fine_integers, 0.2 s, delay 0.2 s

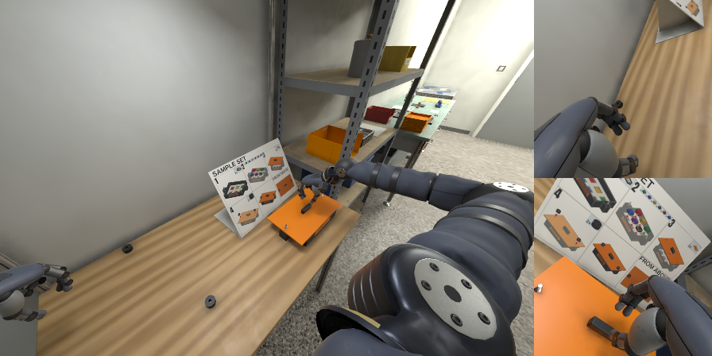R 424 -543 133, 3 -3 -100, 100 9 3, 27, tips 14 26 124, 23 68 126, 6 67 125, -10 40 66, -22 39 59. L 556 207 180, 0 0 -100, -75 67 0, 37, tips 15 -21 124, 24 -72 126, 6 -73 125, -10 -40 66, -21 -39 59. Base. Head -41 36. Camera 117 -57 637, 61 -52 -59, -65 -76 0
42426,-54276,13291,20959,22821,45,2653,1440,2584,12447,2349,6767,12556,647,6706,12539,-988,3998,6611,-2169,3905,5945,55629,20653,17991,-12813,28671,-5,3651,1504,-2101,12409,2355,-7244,12555,638,-7259,12546,-968,-3999,6605,-2104,-3862,5934,0,0,0,-7073,6303

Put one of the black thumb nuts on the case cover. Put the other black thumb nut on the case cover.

42357,-54320,13311,20960,22823,42,2634,1458,2576,12410,2348,6823,12539,643,6727,12510,-989,4001,6626,-2142,3970,5919,55685,20636,17947,-12811,28666,-5,3633,1514,-2094,12411,2352,-7248,12553,632,-7192,12540,-976,-3997,6589,-2074,-3865,5933,-1,0,-739,-7066,6305
